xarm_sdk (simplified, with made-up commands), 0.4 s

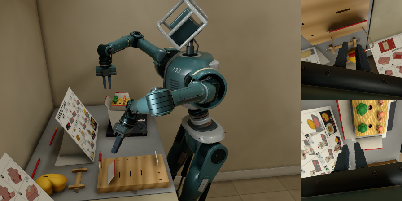R 398 -296 291, 0 0 -100, -98 19 0, 14. L 445 152 152, 50 16 -85, 44 80 40, 18. Base. Camera 590 1243 836, -26 -89 -38, -96 29 -2
right.set_servo_cartesian([398.2, -296.5, 290.9, 179.9, -0.1, -100.9])
right.set_gripper_position(108)
left.set_servo_cartesian([445.2, 151.6, 152.0, 154.7, 19.2, 142.3])
left.set_gripper_position(140)
base.move(0.0, 0.0, 0.0)

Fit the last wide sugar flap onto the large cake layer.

right.set_servo_cartesian([398.2, -296.6, 290.9, 179.9, -0.1, -100.9])
left.set_servo_cartesian([429.6, 152.2, 130.8, 143.3, 3.8, 112.4])
base.move(-0.1, -0.1, 0.0)
